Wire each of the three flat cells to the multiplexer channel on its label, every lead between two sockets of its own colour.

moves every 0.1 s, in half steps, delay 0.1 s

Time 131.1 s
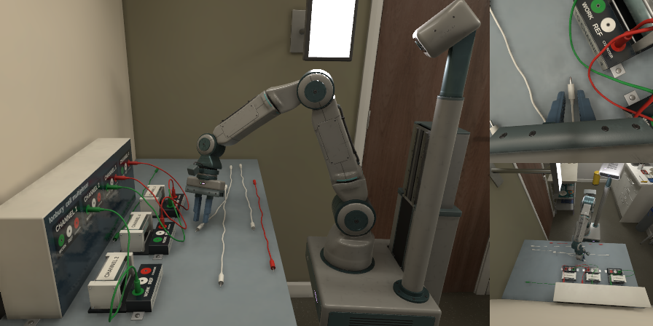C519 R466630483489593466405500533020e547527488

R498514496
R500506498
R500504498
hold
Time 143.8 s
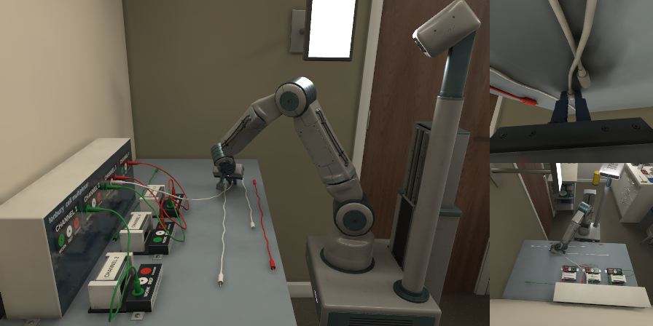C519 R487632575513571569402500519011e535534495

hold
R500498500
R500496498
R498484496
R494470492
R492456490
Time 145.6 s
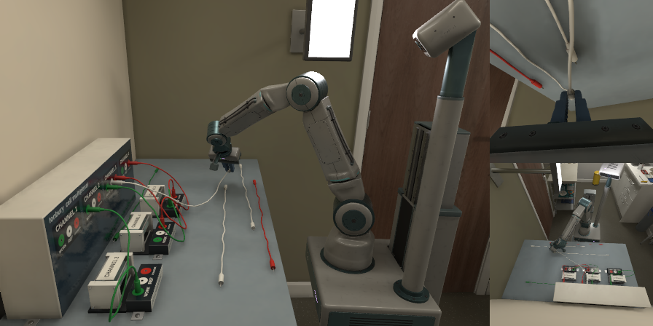C519 R483617569516580558404500527011e542530495

R472478447468520511500
R474480443468520511500
R478480441470520513500
R484478438470522515500
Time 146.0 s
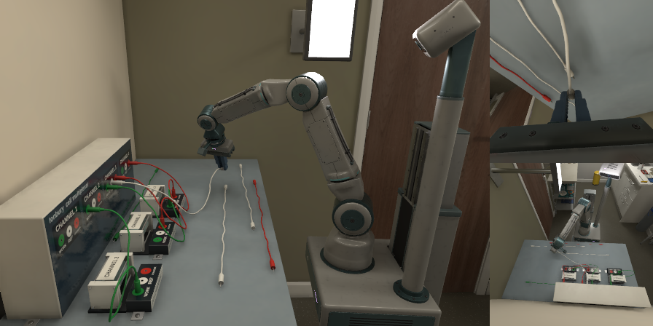C519 R478612557516592536409500541011e542530496

R490478436470522515500
R494478438470520515500
R494476438473520517500
R486476440473520519500
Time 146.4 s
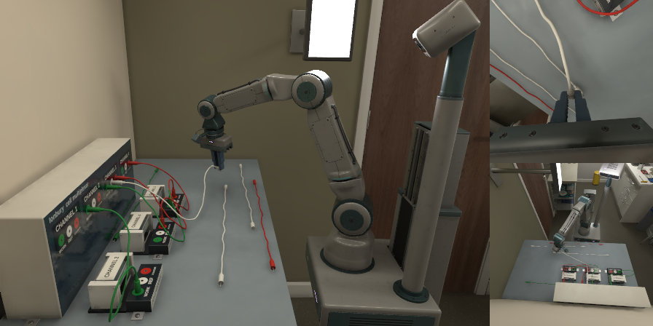C519 R475607544509599514416500555011e546529496

R476478443473520519500
R464480447473520521500
R456482451475520523500
R449482456477520523500
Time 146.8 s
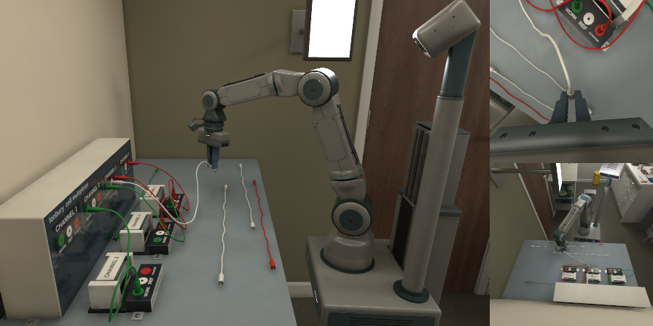C519 R469602532494600494426500567011e550527496

R445484460477520523500
R443492464477522525500
R443498468479522527500
R443508468481520527500
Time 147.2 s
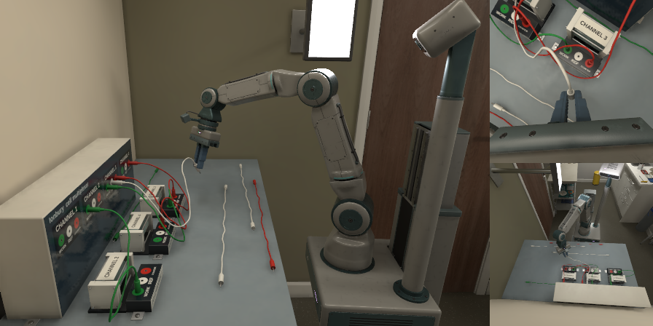C519 R459599524478596481436500576011e550527496

R445520470481520527500
R449532476481520529500
R455538479483520529500
R463544483485520529500
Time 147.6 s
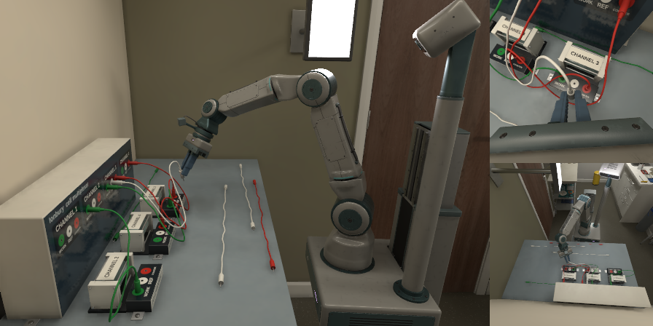C519 R446604518453584473450500586011e549528497

R470550487487518526500
R476552493493514518500
R480546495496508512500
R488528496
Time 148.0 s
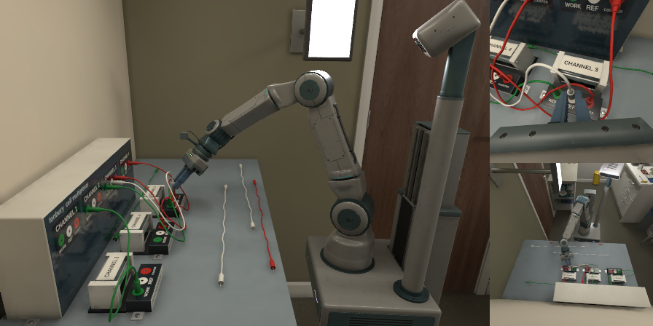C519 R439615515437573473460500592011e548529499

R496510498
hold
hold
hold
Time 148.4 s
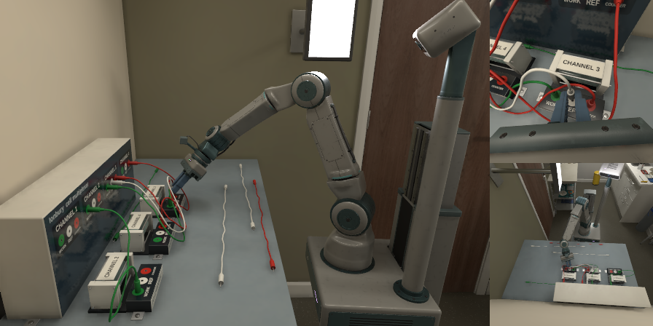C519 R438617515436572473461499592011e546530501

hold
R502504502498500500500
R502508502496500500500
R500510502
R500510500498500500500
R500512500
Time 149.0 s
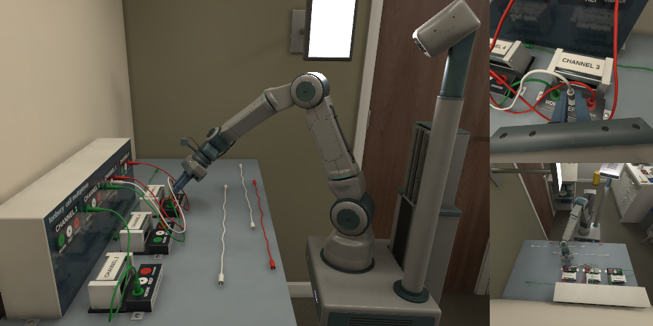C519 R439619515436571472461501592011e545530502

R500512500
R500510500
R502512500
R502514500
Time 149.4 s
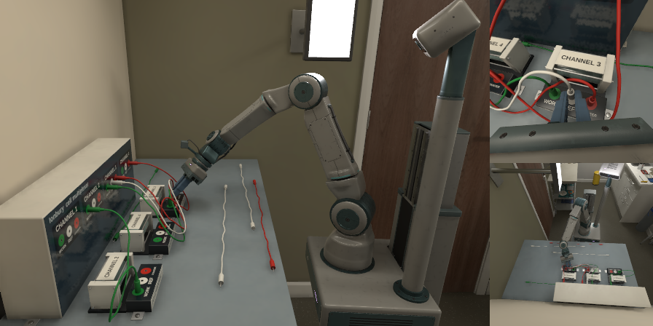C519 R438621515435571472461501592011e545531503

R502514500
R502514500
R500518500
R500520500500500498500
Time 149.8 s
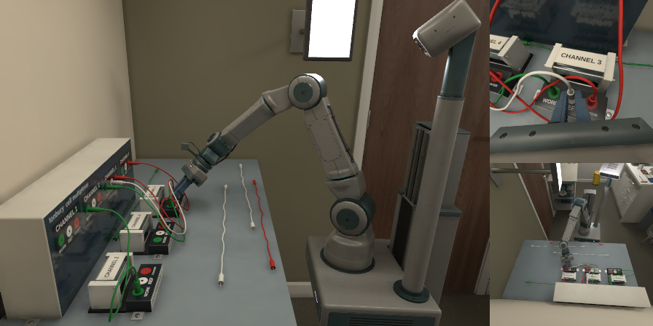C519 R439622515435570472461501592011e544531503

R500522500
R500522500
R500528500
R500532500
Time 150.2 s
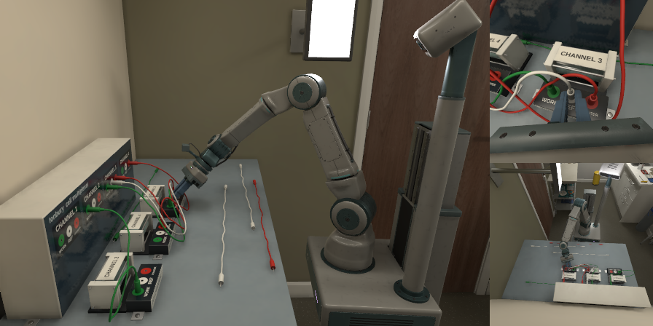C519 R439624515434569471461501592011e543531504

R498502500500500498500
hold
hold
hold
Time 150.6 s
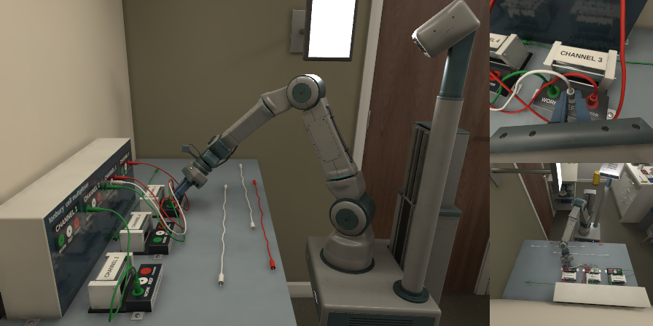C519 R438624515434569471461501592011e544532504

hold
R498498502
R498496502
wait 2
R500500500500500500500
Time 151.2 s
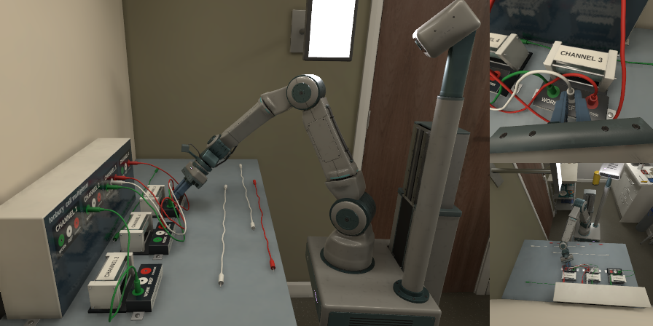C519 R438624515434570471461501592011e543532504

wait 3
R500500500500500500510
R500500500500500500509
hold
hold
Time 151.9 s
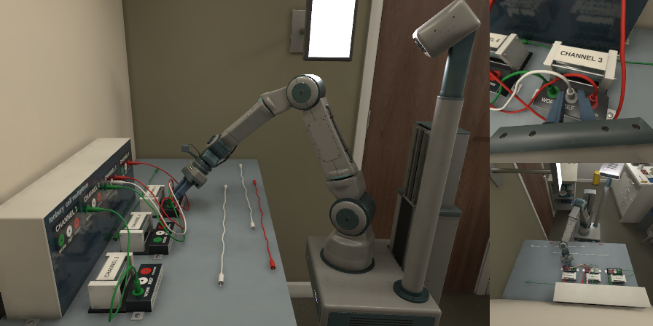C519 R438624515435570471460501592020e543531504

R504494502
R514478508500498502500
R528462511502494500500
R543450515502482496500
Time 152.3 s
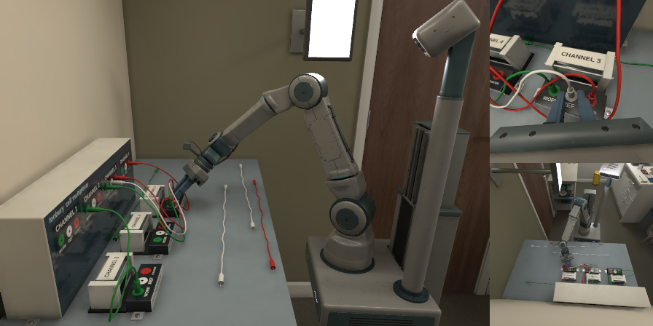C519 R440621516434569470459501591020e545531504

R551444514504472494500
R560448514504468494500
R566452508506466492500
R574458504506464492500
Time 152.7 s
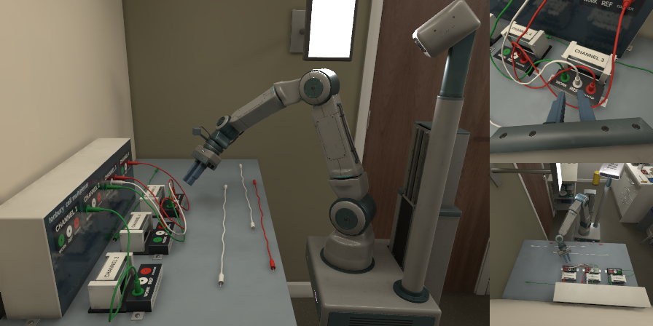C519 R452610519444573460442500582020e552528502

R578468499506464494500
R582482493506464494500
R583494483506462494500
R583504477508462494500
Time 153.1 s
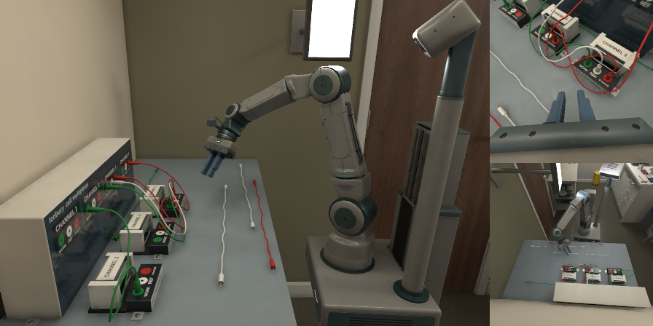C519 R469604518460578451423500564020e559525499

R581510471508462494500
R577516461508464496500
R566520450508464496500
R556522438508464496500
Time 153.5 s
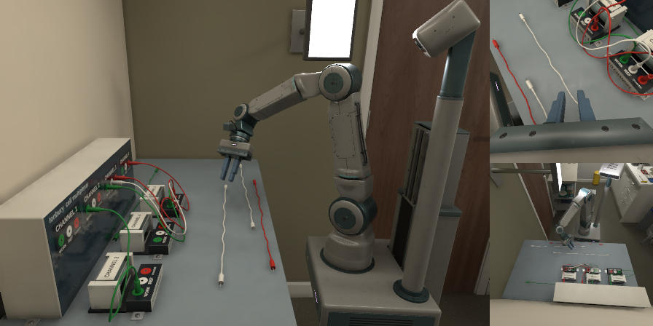C519 R486606511476582447409499541020e565523495

R550524436508462496500
R556522446510464498500
R561522454510464500500
R557532462508466500500
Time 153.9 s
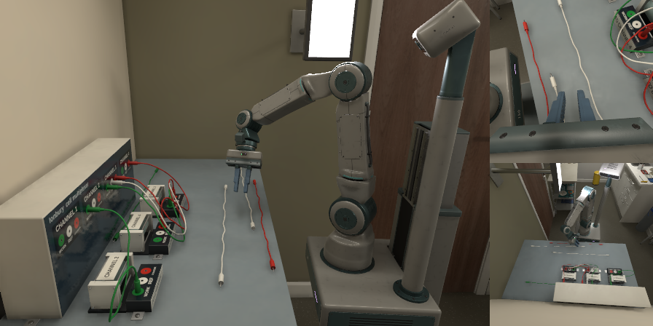C519 R498611498492586449401499515020e570522489

R543542471506470498500
R523542479506476500500
R508532488504482500500
R502516496502492500500
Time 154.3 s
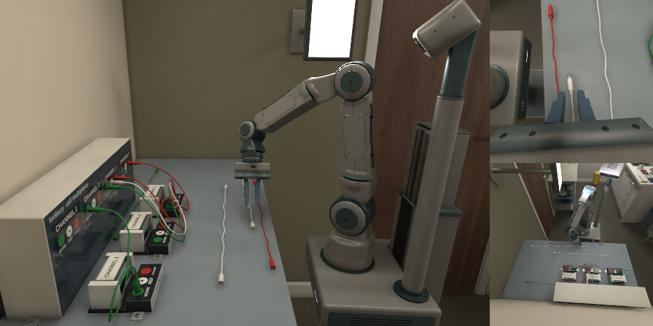C519 R505618493502588452400499495020e573522487

hold
R500500500
hold
hold
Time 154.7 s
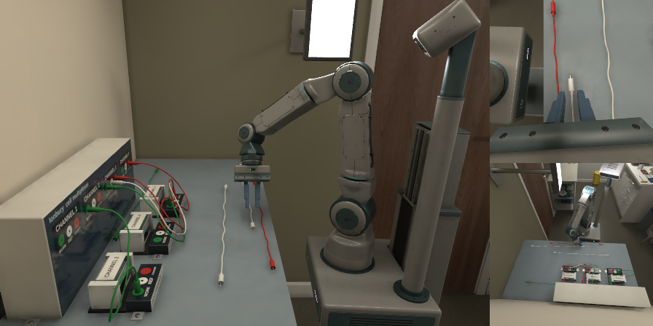C519 R506620492503588453400499492020e571522487

R502518490
R501536482
R501544478500498500500
R501542480
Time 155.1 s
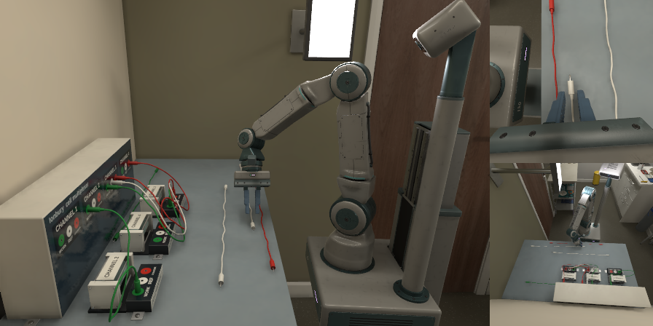C519 R506624490503588453400500492020e570522488

R501534484
R502524490500500500496
R502514494
hold
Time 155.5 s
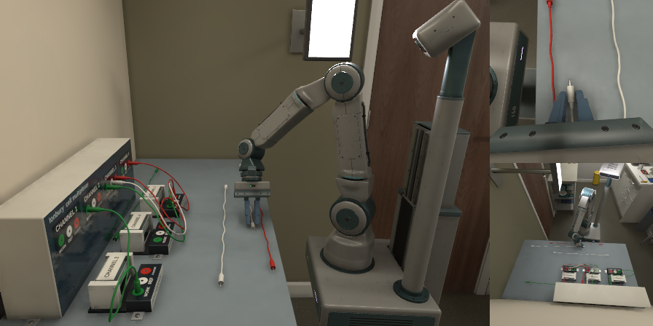C519 R506632486504588453400499491016e566522490

R500502498
R500500500500500500484
R500500500
hold
